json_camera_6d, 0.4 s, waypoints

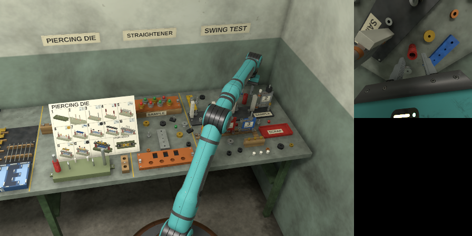R 432 -166 2019, -4 75 66, -95 -24 21, 44. Base. Camera 1300, 3 -74 -67
{"arm": {"position": [0.432, -0.166, 2.019], "rotation": [-0.316, 0.622, -0.717, -0.948, -0.239, 0.211], "gripper": 0.044}, "base": [0.000, 0.000, 0.000]}

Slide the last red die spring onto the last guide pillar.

{"arm": {"position": [0.431, -0.138, 2.039], "rotation": [-0.316, 0.619, -0.719, -0.948, -0.237, 0.213], "gripper": 0.044}, "base": [0.000, 0.000, 0.000]}
